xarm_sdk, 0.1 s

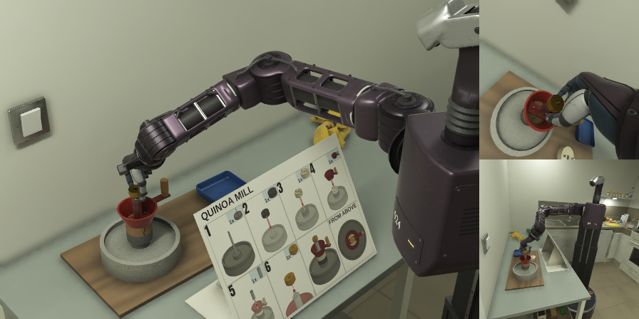R 536 -438 198, 0 1 -100, 36 -93 -1, 23, tips 13 14 104, 12 64 105, 6 36 62, -8 34 55, -18 33 50. Base. Camera 577 884 1175, -16 -81 -57, -98 19 1
arm.set_servo_cartesian([536.2, -437.9, 197.5, -179.4, -0.3, 21.3])
arm.set_gripper_position(247)
arm.move_thumb(12.7, 14.3, 104.4)
arm.move_index(12.2, 64.2, 105.4)
arm.move_middle(5.6, 36.4, 62.1)
arm.move_ring(-8.3, 33.6, 55.1)
arm.move_little(-18.2, 32.9, 49.6)
base.move(0.0, 0.0, 0.0)

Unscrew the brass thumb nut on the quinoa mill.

arm.set_servo_cartesian([539.0, -436.5, 197.1, -179.5, -0.3, -0.7])
arm.set_gripper_position(166)
arm.move_thumb(12.7, 19.2, 104.4)
arm.move_index(12.2, 58.3, 105.4)
arm.move_middle(5.6, 36.5, 61.6)
arm.move_ring(-8.3, 33.7, 55.0)
arm.move_little(-17.9, 32.9, 49.1)
base.move(0.0, -0.2, 0.0)
